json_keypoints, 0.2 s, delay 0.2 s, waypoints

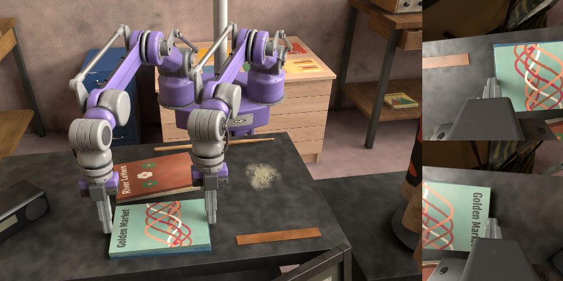R 682 -315 26, 14 1 -99, 6 -100 0, 0. L 666 -70 26, 17 1 -98, 7 -100 1, 0. Camera 1355 -79 686, -84 2 -54, 4 100 -3
{"right": {"points": [665.3, -315.7, 145.3, 681.5, -305.0, 26.5, 682.7, -324.9, 26.5]}, "left": {"points": [645.5, -70.4, 144.5, 667.0, -79.6, 26.4, 665.5, -59.7, 26.3]}}

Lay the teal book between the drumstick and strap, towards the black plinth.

{"right": {"points": [665.7, -308.1, 156.5, 681.5, -297.0, 37.6, 682.7, -317.0, 37.6]}, "left": {"points": [645.7, -77.4, 155.4, 667.2, -87.2, 37.3, 665.8, -67.3, 37.1]}}
